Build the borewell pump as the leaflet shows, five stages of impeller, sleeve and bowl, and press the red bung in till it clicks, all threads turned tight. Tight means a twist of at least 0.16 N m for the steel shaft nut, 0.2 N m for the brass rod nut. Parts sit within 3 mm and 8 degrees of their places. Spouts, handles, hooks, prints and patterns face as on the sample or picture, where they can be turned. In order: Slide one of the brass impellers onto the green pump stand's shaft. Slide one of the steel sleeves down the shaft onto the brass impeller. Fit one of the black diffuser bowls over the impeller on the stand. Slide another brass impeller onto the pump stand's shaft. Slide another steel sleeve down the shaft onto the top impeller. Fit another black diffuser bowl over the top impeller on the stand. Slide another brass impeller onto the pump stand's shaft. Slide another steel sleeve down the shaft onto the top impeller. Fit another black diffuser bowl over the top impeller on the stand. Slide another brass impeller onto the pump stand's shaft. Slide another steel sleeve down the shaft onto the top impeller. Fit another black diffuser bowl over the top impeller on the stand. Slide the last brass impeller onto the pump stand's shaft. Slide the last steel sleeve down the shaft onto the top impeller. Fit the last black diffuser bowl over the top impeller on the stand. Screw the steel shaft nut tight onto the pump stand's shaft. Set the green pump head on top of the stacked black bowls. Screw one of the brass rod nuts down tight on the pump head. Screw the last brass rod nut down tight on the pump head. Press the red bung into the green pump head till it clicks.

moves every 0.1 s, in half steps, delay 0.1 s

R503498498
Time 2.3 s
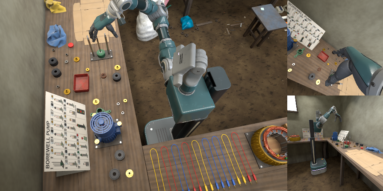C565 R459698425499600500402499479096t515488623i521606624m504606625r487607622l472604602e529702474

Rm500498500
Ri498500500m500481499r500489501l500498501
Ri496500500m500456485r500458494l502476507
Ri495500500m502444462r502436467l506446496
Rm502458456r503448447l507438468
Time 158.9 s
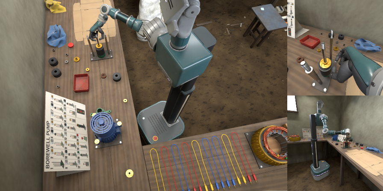C565 R428782492511586451403500477010t518529606i518564607m507543574r490541566l479539559e516745483

R500496507
R501496502
hold
hold
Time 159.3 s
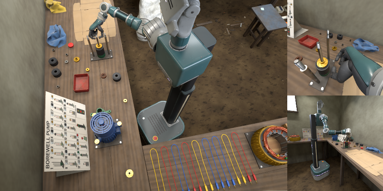C565 R427781494511587451403500477010t518529607i518564607m507543574r490541566l479539559e515744483

hold
Rt500499501i499502503
Rt500493508i497510511
Rt501483516i497525517
Rt498466515i498532513
Rt499469509i500526505
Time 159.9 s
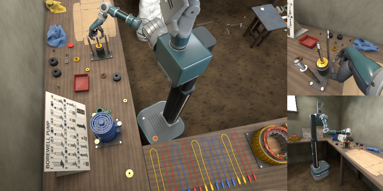C565 R427781494511587451403500477030t518517619i515583623m507543574r490541566l479539559e515744483

Rt499477501
Rt499490499
Rt498496499i500504499
Ri500504499
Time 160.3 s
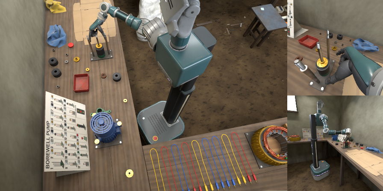C565 R427781494511587451403500477070t516488623i515602624m507543574r490541566l479539559e515744483

hold
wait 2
R492498498t500502501i500491502
R479494501500504500500t500508501i500485502
R461490500500508500500t500512501i500483501
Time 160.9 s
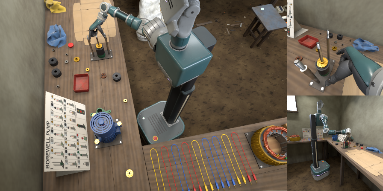C565 R426781494511587451403500477068t515489623i515601625m507543574r490541566l479539559e513744483

R443486499500510500500t500513501i500487500
R424480490501514502500i500488500
R411476481501518502500i500487500
R408474467500518500500t500503498i500488500
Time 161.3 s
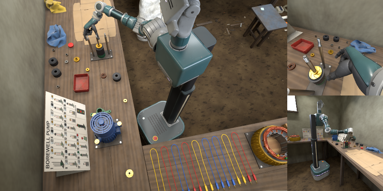C565 R413778493507586450401500486044t515504626i515582625m507543574r490541566l479539559e503742483

R409474454500518500500t500507499i500488500
R418478437503518501500t500510500i500495500
R428480422503516501500t500511500i500495500
R438486409501514502500t500511500i500497500
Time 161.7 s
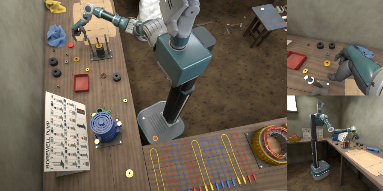C565 R394774483501587450400500498031t515511625i515570625m507543574r490541566l479539559e494741479

R444492403498512501500t500511500e472510473
R451498399498512501500t500503500
R457502397501512502500t500503499i501494499m500500499
R460510395501512502500t500502500i500499500m499500500
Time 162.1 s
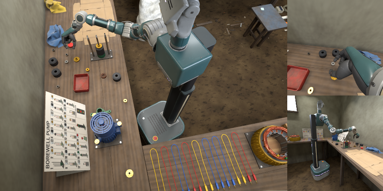C565 R382773463497587450400500507019t515521625i515568625m507543574r490541566l479539559e488744473

R463514396500512500500t500505500
R465522395498512501500m500500501
R467530399499514503500t500504499i500497499m500501500
R467542403501518502500t500501500i500501500
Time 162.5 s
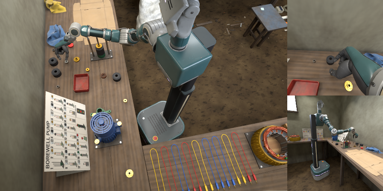C565 R374777442492587451401500516015t515525624i515566625m506543574r490541566l479539559e483749462

R470550411500520500500
R475560419500524500500
R479566431500526500500
R487564447501524502500
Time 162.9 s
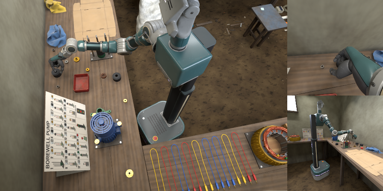C565 R367788424485587452405500531015t515526624i516567625m506544574r490541566l479539559e480755447

R492556463501520502500
R498542478501516502500
R500528488500510500500
R502512496500506500500
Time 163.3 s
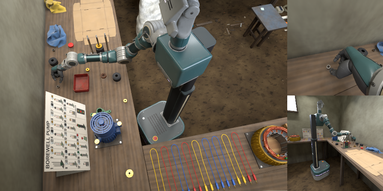C565 R364799417478587455410500543015t515526624i516567625m506544574r490541566l479539559e481757438

hold
hold
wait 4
R503496501
R504496502
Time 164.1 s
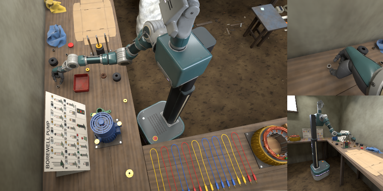C565 R364800417478587455410500544015t515526624i516567625m506544574r490541566l479539559e481757438

hold
hold
hold
R501504495
R499508491
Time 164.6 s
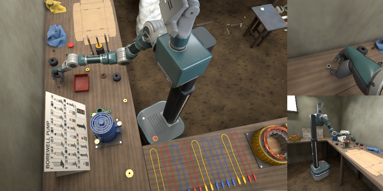C565 R364800417478587455410500544015t515526624i516567625m506544574r490541566l479539559e481757438

R496516486
R494522483
R494530483
R496530486
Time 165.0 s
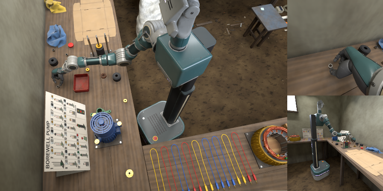C565 R363804414478587455410500544015t515526624i516567625m506544574r490541566l479539559e479757435

R499524491
R501518495
R502510499
R502506499
